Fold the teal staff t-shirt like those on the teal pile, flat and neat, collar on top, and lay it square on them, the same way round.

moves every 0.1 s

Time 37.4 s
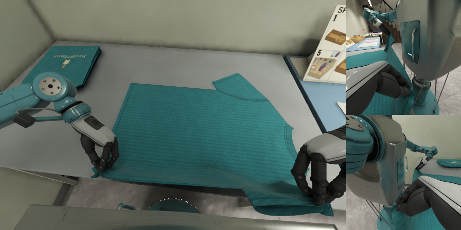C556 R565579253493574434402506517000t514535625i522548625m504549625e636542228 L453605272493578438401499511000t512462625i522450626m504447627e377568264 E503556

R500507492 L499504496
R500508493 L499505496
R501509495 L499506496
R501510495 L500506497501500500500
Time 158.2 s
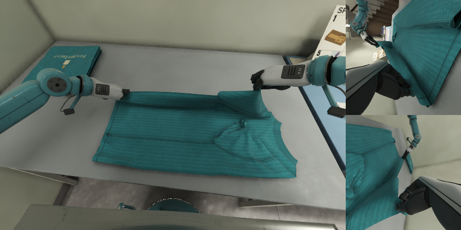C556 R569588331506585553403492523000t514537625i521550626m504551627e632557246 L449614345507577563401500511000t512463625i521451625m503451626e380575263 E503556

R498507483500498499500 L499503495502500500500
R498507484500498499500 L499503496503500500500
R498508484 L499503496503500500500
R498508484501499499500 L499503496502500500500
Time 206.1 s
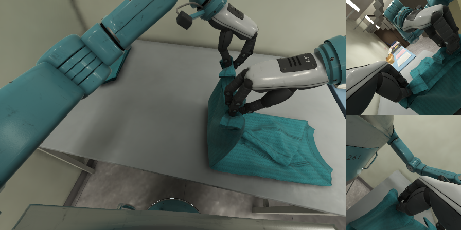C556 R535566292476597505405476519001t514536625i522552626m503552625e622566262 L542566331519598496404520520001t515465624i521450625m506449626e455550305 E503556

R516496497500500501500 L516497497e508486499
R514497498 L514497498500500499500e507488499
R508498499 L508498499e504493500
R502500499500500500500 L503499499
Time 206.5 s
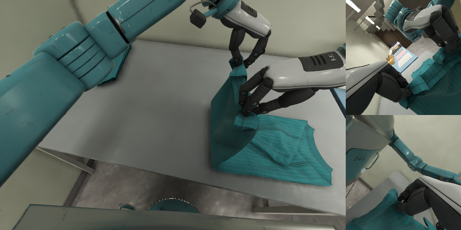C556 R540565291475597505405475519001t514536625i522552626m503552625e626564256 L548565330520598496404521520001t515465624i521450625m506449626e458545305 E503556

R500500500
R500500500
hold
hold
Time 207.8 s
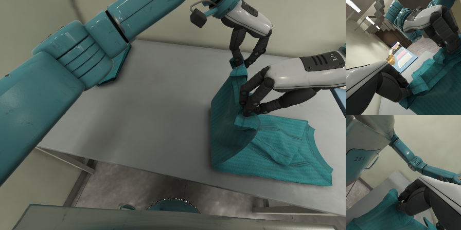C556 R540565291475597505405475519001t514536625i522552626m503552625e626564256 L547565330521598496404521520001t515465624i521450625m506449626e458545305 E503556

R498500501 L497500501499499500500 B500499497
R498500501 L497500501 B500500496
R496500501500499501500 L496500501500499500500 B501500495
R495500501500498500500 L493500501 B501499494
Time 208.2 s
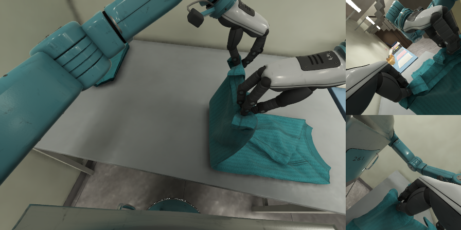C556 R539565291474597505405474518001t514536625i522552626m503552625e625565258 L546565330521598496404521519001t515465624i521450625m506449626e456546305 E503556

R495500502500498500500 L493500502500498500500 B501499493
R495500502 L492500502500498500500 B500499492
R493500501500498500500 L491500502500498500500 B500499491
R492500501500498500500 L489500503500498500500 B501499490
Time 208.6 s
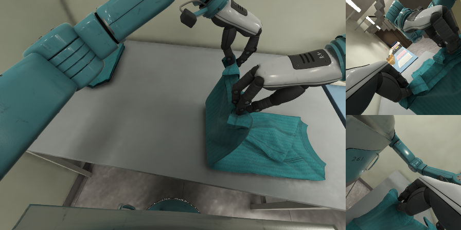C556 R536565292475597504405474516001t514536625i522552626m503552625e623566261 L542565331521598497404521516001t515465624i521450625m506449626e452547305 E503556

R492500502500498500500 L489500503500498500500 B501499489
R491500503500498500500 L487500503500498500500 B501498488
R490500502500497500500 L487500502500497500500 B501498488
R490500502500497500500 L486500502500497500500 B501498487
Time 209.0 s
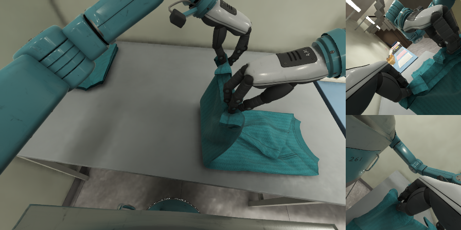C556 R532565293475597503404474512001t514536625i522552626m503552625e620567266 L537565332521598497403521512001t515465624i521450625m506449626e446548306 E503556

R489500503500497500500 L484500503500497500500 B501498485
R488499503500497501500 L483499503500497500500 B501498484
R487499502500496501500 L483500503500497500500 B502498483
R486500502500496500500 L482500502500496500500 B502498483
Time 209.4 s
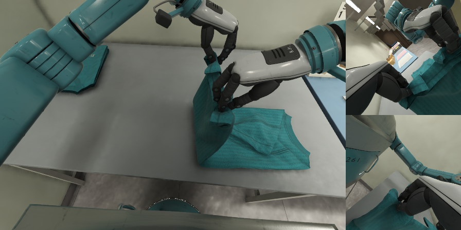C556 R528565294474597502404474508001t514536625i522552626m503552625e616568271 L531565333521598498403521508001t515465624i521450625m506449626e440549306 E503556

R486500503500497500500 L481500502499496500500 B501498482
R486500502500497500500 L480500502499496500500e479500498 B501497481
R485500501501496500500 L480500501500496500500 B502497480
R485500502501495500500 L479500502500496500500 B502497480
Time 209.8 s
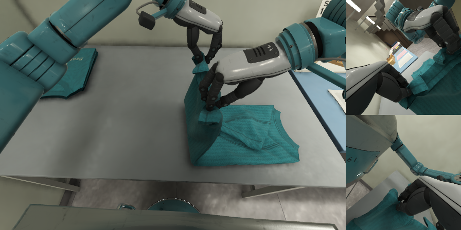C556 R521565295474597501403474502001t514536625i522552626m503552625e609568277 L521565334521598500402521502001t515465624i521450625m506449626e430550305 E503556

R484500502500495500500 L477501502500496500500 B502498479
R483500501500496500500 L477500501500496500500 B501498479
R483500501500496500500 L477499500500496500500 B501497478
R483500500500496500500 L476499500500495500500 B502497478
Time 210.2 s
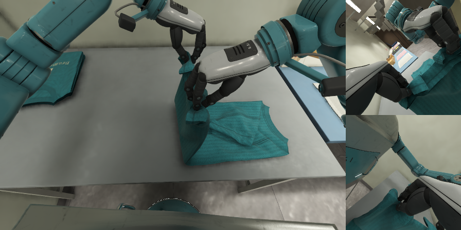C556 R514565295474597499403474496001t514536625i522552626m503552625e603569282 L511565335521598501402521495001t515465624i521450625m506449626e421552303 E503556

R483500501500495501500 L476500500500495500500 B502497477
R481500501500495501500 L475501500500495500500 B502497476
R481500500500495500500 L475500499499495500500 B502497476
R482500499500495500500 L475499499500495500500 B502497476
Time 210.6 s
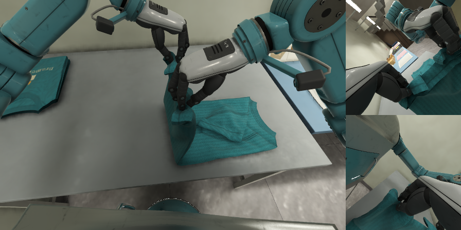C556 R506565295474597497404474488001t514536625i522552626m503552625e595569287 L501565334521598502403521488001t515465624i521450625m506449626e412553300 E503556

R482500499500495500500 L474500499500495500500e476498490 B502497476
R481499498500495500500 L474500497500495500500 B502497476
R481499498500495500500 L474500497500495500500 B502496475
R481500498500495500500 L474500497500495500500 B502496475
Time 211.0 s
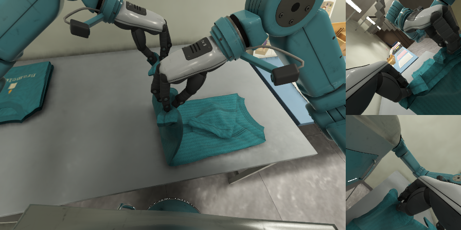C556 R498565294475597495405474481001t514536625i522552626m503552625e588568291 L490565333521598504404521481001t515465624i521450625m506449626e401553294 E503556

R481500498500495500500 L474500496499495500500 B502497475
R481500498500495500500 L474500495499495500500 B502497475
R480500497500495501500 L474500495500495500500 B502497475
R482500497500495501500 L475500495500495500500 B502497475
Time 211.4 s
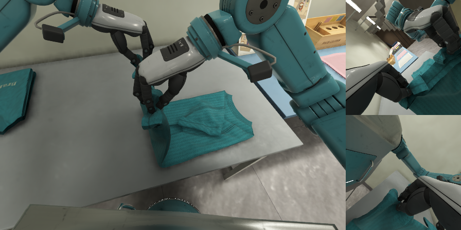C556 R490565293475597493407474474001t514536625i522552626m503552625e580567294 L479565331521598506406521474001t515465624i521450625m506449626e392553288 E503556

R482500496500495500500 L475500494500495501500 B502497476
R481500496500495500500 L474500493500495501500 B502497476
R481500495500495500500 L475500493500495500500 B502497476
R482500495500495500500 L476500493500496500500 B501496476
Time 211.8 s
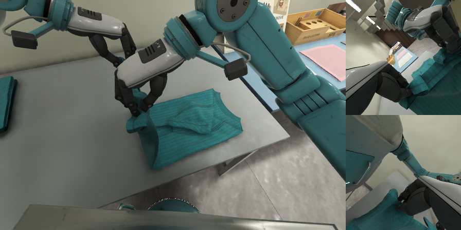C556 R482565291476597491409474467001t514536625i522552626m503552625e572566296 L468565328520598507408521467001t515465624i521450625m506449626e384553280 E503556

R483500495500495500500 L476500493500496500500 B501496476
R483500495500496500500 L477500492500495500500 B502497476
R483499495500496500500 L477500492499495500500 B502498477
R483500495500495501500 L477500492499495500500 B502497478
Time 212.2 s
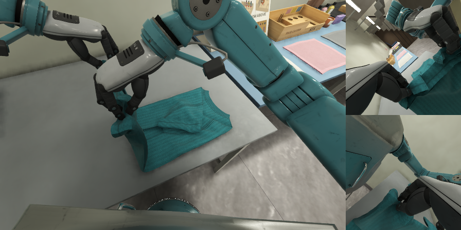C556 R475565289476597489411474461001t514536625i522552626m503552625e564565297 L458565325519598508411521460001t515465624i521450625m506449626e377552271 E503556

R484500494500495501500 L478500491500496500500 B502497478
R485500494500496500500 L480499491500496500500 B502497479
R485500494500496500500 L480500492500496500500 B502497479
R485500494500496500500 L480500492500496500500 B501497480
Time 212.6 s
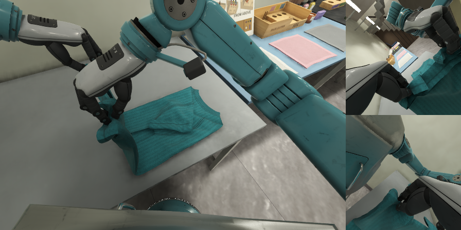C556 R469565287477597488414474456001t514536625i522552626m503552625e558564297 L451565322519598509413521455001t515465624i521450625m506449626e372549263 E503556

R487500494500496500500 L482500491500496500500 B501498480
R487500494501496500500 L483500491500496500500 B501498481
R487500494501496500500 L483500491500496500500 B502498482
R488500495500497500500 L484500492500497500500 B502498483
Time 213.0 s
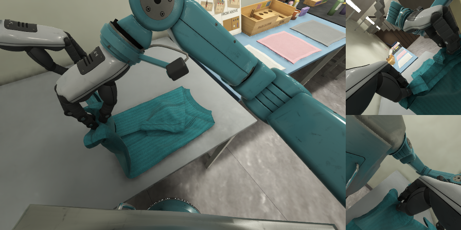C556 R463565284478597487417474450001t514536625i522552626m503552625e552563298 L442565318518598511416521450001t515465624i521450625m506449626e368546252 E503556

R489499495500497500500 L485500492500497500500 B501498484
R489499494500497500500 L485500492500497500500 B501498485
R490500494500497500500 L486499492500497500500 B501498485
R491500495500497501500 L487500493500497500500 B501498486
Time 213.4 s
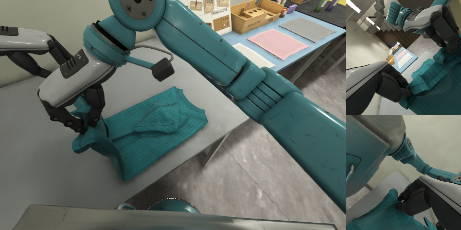C556 R459565282479597486419474447001t514536625i522552626m503552625e547562297 L436565314518598512418521446001t515465624i521450625m506449626e366541243 E503556

R492500496500497501500 L489501493499497500500 B501498487
R492500495500498500500 L489500493500497500500 B501498488
R492500496500498500500 L490500494500498500500 B501499489
R493500496500498500500 L491500495500498500500 B501499490
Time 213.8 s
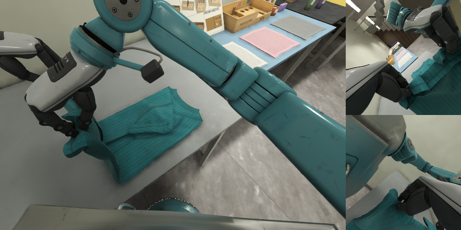C556 R455565280479597485421474444001t514536625i522552626m503552625e543561296 L432565312517598512420521443001t515465624i521450625m506449626e365537235 E503556

R494500497500498500500 L492500495 B501499491
R495500497 L494500495500498500500 B501499493
R496500497500499500500 L495499496 B500499494
R496500498500499500500 L495500497500499500500 B500499494
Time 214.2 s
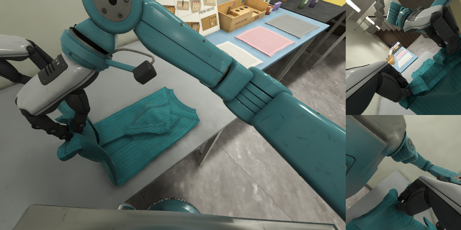C556 R453565278479597485422474442001t514536625i522552626m503552625e541561296 L429565310517598512422521441001t515465624i521450625m506449626e365534231 E503556

R497500498500499500500 L496500497 B500499495
R498500499 L497500498500499500500 B501500497
B500500498
L498500500
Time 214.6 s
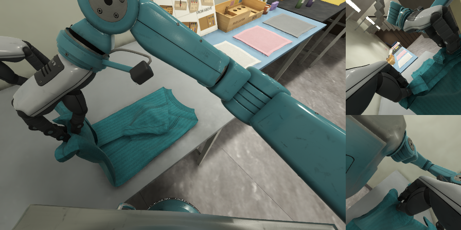C556 R452565278479597485423474442001t514536625i522552626m503552625e540560295 L428565309517598513422521441001t515465624i521450625m506449626e365533229 E503556

R499499499
R500499499500499500500
L500500500
R500500500
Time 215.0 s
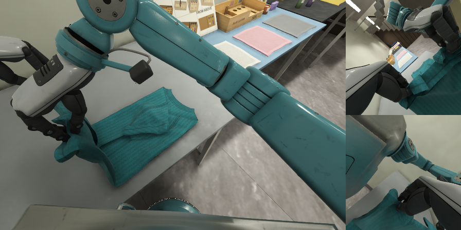C556 R452565278479597485423474441001t514536625i522552626m503552625e540560295 L428565309517598513422521441001t515465624i521450625m506449626e365533229 E503556

hold
hold
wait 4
R505502504e508497503 L505501504499500501500
R510503508e516494506 L510503508499500502500
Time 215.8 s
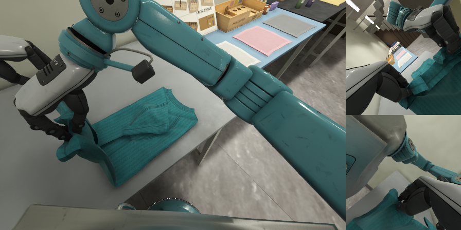C556 R454565279479597485423474441001t514536625i522552626m503552625e541560296 L429565310516598512422520441001t515465624i521450625m506449626e365534231 E503556

R514505511499500501500e520492507 L514505511498500502500
R515505512e521494505 L515505512498500503500
R516506513e522495504 L517506513498500503500
R517507514499501501500e522495504 L518507514498500503500
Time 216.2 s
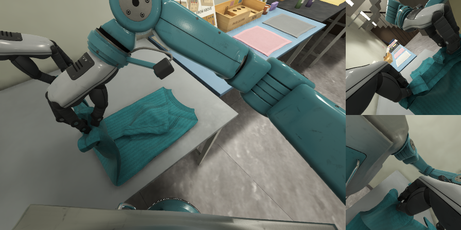C556 R460568284478596484424473441001t514536625i522552626m503552625e550557298 L436568315512599509421515440001t515465624i521450625m506449626e366541243 E503556

R518509514e524496504 L519508515498500504500
R519510515499500501500e523497503 L519509515498500504500
R519511515e520502501 L520510515497500504500
R519511516499500501500e518508498 L520511516497500504500
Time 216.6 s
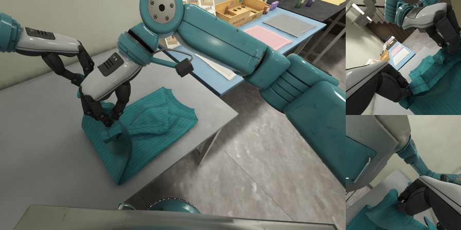C556 R468572290477596483424471442001t514536625i522552626m503552625e559556299 L444572321506600505421508440001t515465624i521450625m506449626e370549258 E503556

R520513516e517510497 L521512516497501504500
R520514516499501501500 L521514516497501504500
R520515516 L521515517497500505500
R520515517499500501500 L521515517497500505500
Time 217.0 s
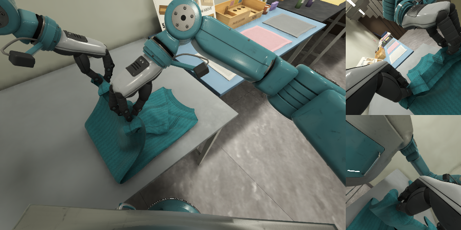C556 R475577296475595482424469443001t514536625i522552626m503552625e566561298 L451577328501600500420501440001t515465624i521450625m506449626e379555272 E503556

R520516517 L521516516497500505500
R520518516499500501500 L520518516496500505500
R519519515499500501500 L520520516496500505500
R518521515499500501500 L519520516497500506500
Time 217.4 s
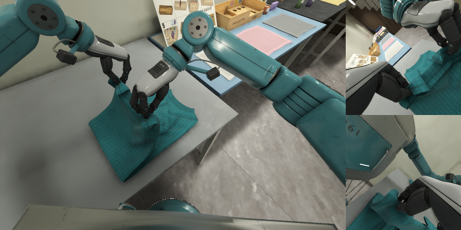C556 R484586304473594480425467443001t514536625i522552626m503552625e572566296 L460586335492599494420490441001t515465624i521450625m506449626e389559283 E503556

R517521514499500501500 L518521515497500506500
R517521514499500501500 L518521514497500505500
R516521513 L517521513497500504500
R515521512500500501500 L515521512497500505500
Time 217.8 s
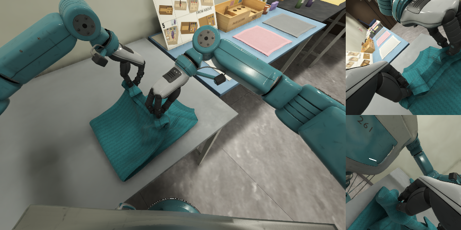C556 R491595309472594479425465444001t514537625i522552626m503552625e575570294 L467595341485598489421481441001t515465624i521450625m506449626e399561291 E503556

R513521511499500501500 L514521511497500505500
R513521510499500501500 L513520510497500505500
R511520509499500501500 L512519510497500504500
R510519508 L511519509497500504500
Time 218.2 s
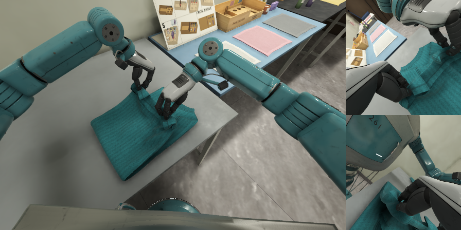C556 R496603314470593477426463445001t514537625i522552626m503552625e576574292 L472603345478596484423473443001t515465624i521450625m506449626e408563296 E503556

R509517507500500501500 L510518508497500504500
R508517507500500501500 L509517507498500503500
R507515506 L508515506498500503500
R506513505 L506513505
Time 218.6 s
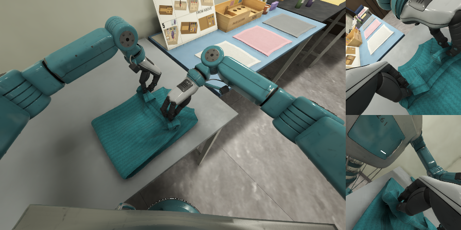C556 R499610316469592477426462445001t514537625i522552626m503552625e576577291 L476610348473594480424466444001t515465624i521450625m506449626e415565299 E503556

R504508503500500500500 L503507503499500501500
L501503501500500501500
hold
hold
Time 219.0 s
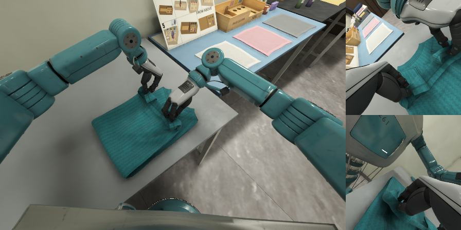C556 R500612317469592477426462445001t514537625i522552626m503552625e575577291 L476611348472594480425466444001t515465624i521450625m506449626e417566299 E503556

hold
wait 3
R501502500499500501500 L501502500
R502504501 L502504501499500500500
R502506501 L502506501499500501500
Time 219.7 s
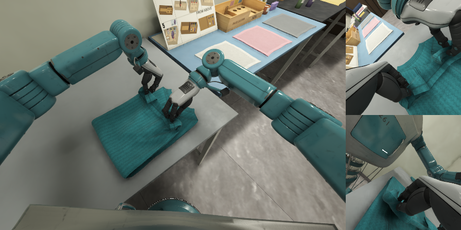C556 R500613317468592476427460445001t514537625i522552626m503552625e575578290 L477612349472594479425465444001t515465624i521450625m506449626e418566299 E503556

R502506501 L503507501499500501500
R502507501499501501500 L503508501499500501500
R503507501 L503507502499500501500
R503507501 L503506502
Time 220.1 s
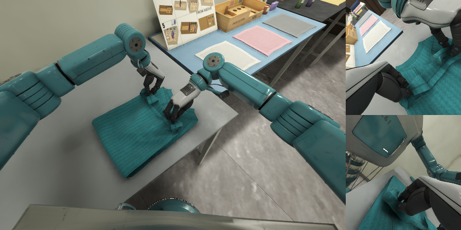C556 R501615317467591476427459446001t514537625i522552626m503552625e575579290 L478615349471593478425463444001t515465624i521450625m506449626e420567300 E503556

R502505501 L502505501500500501500
R501503500
L500501500
hold
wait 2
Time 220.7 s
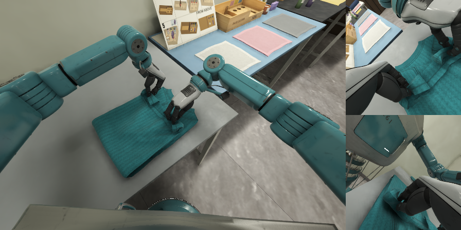C556 R502617317467591476427459446001t514537625i522552626m503552625e575579289 L478616349470593478426463444001t515465624i521450625m506449626e421567300 E503556

hold
Rt505534483i497477489m502489494 Lt504466484i498520489m499511493
Rt503519492i499491495m502499497 Lt502481492i500506496m499500497
Rt502497498i499512500m501512499 Lt500501499i500488500m500487500
Rt501488500i499514500m501513500 Lt500511500i500483501m501483500
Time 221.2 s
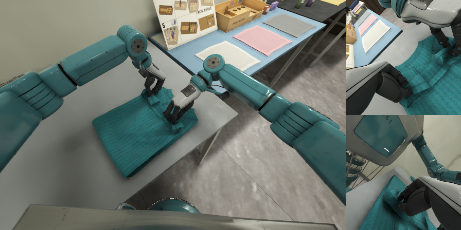C556 R502616317467591476426459446003t514538624i522555626m504556625e575579289 L478616349470593478426463444003t516463623i521446625m504444625e421567300 E503556

Rt501485500i499516499m501515500 Lt500514501i499482500m501484500
Rt500488501m501509501 Li500489500m500491500
Rt500496500i500504499m500504500 Lt500504500i500497499m500497500
Ri500500501 Li500501500
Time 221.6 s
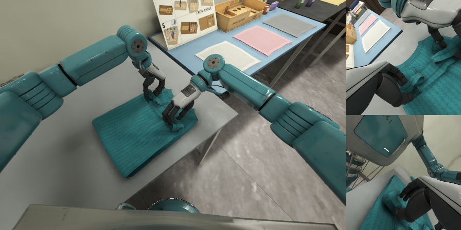C556 R502616317467591476426459446031t515524624i521570625m504570625e575579289 L478616349470593478426463444031t515476624i521430625m504430625e421567300 E503556

Ri500499501 Lm500501500
hold
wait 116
R499500500502500498500t500496500i500504499m500504500 L499501499501500497500t500504500i500495500m500496500
R498500499504500495500t500491500i500510499m500509500 L498501498504500494500t500510500i500490500m500490500
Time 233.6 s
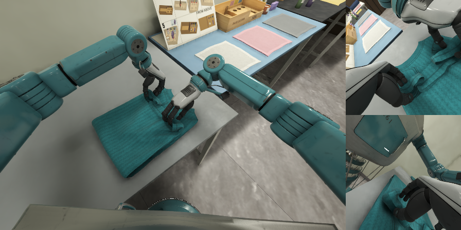C556 R502617317468592477426461445032t515523624i521570625m504571625e575579289 L478617349471593478425464444032t515477624i521430625m504430625e420567299 E503556

R497499498506500492500t500486500i500514500m500514500 L497500498506500492500t500514500i500486500m500486500
R496499497507499490500 L496499498507500490500
R496500497508499489500 L496501497507500489500e475507487
R496500497509500489500 L496501496508500488500
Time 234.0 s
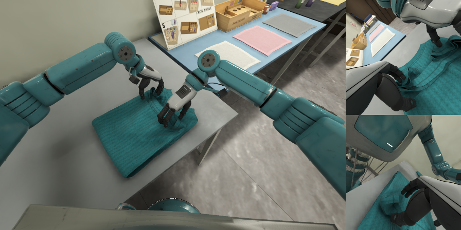C556 R501616317479597484423474442057t515511624i521583625m504584625e576576291 L477617349482598487422478442058t515489624i521417625m504417625e411571295 E503556

R497501497509500488500 L497501496509500488500
R497500498509500488500e498486507 L497502497509500488500
R496501498509500488500 L497502497508500488500
R496501498508500489500 L497502497508500488500
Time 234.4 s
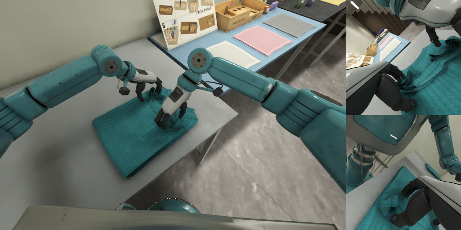C556 R500617316499600499420499440060t515509624i521584625m504584625e575571293 L477617348502600501420502440060t515491624i521416625m504416625e402575287 E503556

R497502498507500489500 L498502497508500489500
R498502499507500490500 L499502497507500490500
R498502499506500492500 L499502498506500492500
R498502500505500494500 L499502498505500493500
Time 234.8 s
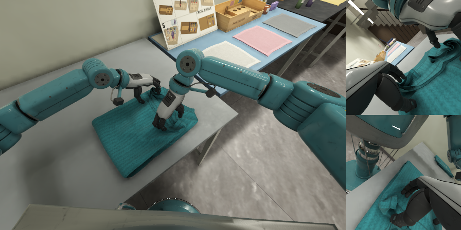C556 R499618316513599510421516441060t515509624i521584625m504584625e572568295 L477618347516598511421520441060t515491624i521416625m504416625e396578280 E503556

R499501500503500496500
hold
R500500500
hold
